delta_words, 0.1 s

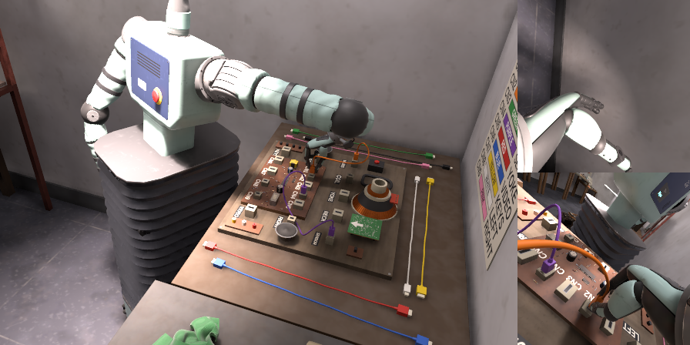R 199 738 1122, -8 99 -11, -94 -3 33, 4, tips 14 26 104, 13 48 105, 5 38 53. L -382 966 1451, 73 -35 59, 17 -74 -65, 81, tips 13 10 103, 18 -89 104, 3 -90 105. Base. Camera 1613, 2 56 82, 100 -4 0

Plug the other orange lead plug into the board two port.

R down 3 tipnear 1 ccw 3 tipleft 1 close 4t501514495i503485494m500500500 L right 0 tipaway 0t500500500i500500500m500500500 B500500500
